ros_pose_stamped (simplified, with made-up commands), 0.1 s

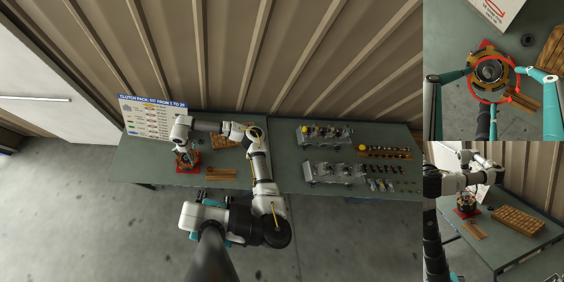R 341 228 173, 0 -1 -100, 18 -98 1, 116, tips 0 -63 199, 56 32 199, -58 33 199. Base. Camera 39 10 1115, 42 8 -91, 20 -98 0
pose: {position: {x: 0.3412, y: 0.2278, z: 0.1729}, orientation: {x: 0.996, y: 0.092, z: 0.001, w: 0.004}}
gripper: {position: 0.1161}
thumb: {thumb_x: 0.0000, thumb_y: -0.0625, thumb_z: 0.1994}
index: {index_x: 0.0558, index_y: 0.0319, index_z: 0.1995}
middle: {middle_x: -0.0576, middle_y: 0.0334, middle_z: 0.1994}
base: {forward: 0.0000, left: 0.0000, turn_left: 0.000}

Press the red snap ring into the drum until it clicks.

pose: {position: {x: 0.3416, y: 0.2469, z: 0.1401}, orientation: {x: 0.997, y: 0.071, z: 0.003, w: -0.002}}
gripper: {position: 0.1013}
thumb: {thumb_x: 0.0000, thumb_y: -0.0546, thumb_z: 0.1996}
index: {index_x: 0.0448, index_y: 0.0259, index_z: 0.1995}
middle: {middle_x: -0.0458, middle_y: 0.0264, middle_z: 0.1996}
base: {forward: 0.0001, left: 0.0001, turn_left: 0.000}
